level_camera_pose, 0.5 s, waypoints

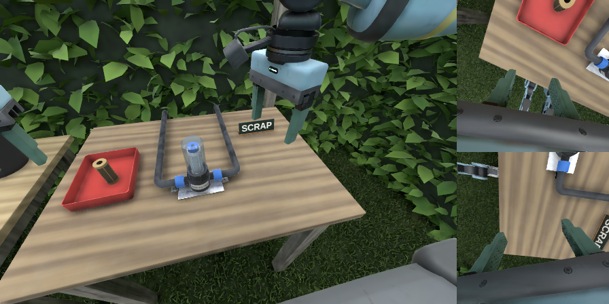R 88 191 278, 0 100 1, -55 0 84, 85. L -356 205 187, 0 100 0, 89 0 46, 52. Base. Camera 451, 0 69 72, 100 0 0
R522548319500600501445500584085 L411551297500600500589500546052 B500500500

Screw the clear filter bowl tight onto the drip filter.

R523548319501600500445500584085
